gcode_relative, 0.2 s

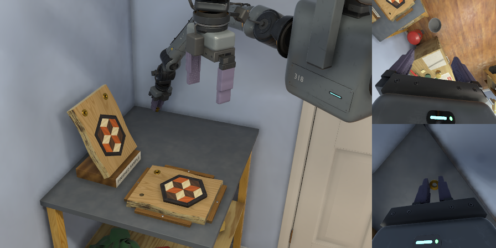R 139 -839 909, 5 -34 -94, -99 -13 0, 24. L 530 72 1472, 0 0 -100, 0 100 0, 94. Base. Camera 1003 701 1839, -48 -72 -50, -84 55 2

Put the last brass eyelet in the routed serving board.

T1 G91 G1 X26.6 Y39.2 Z15.6 A0.0 B0.0 C0.0 S11.6
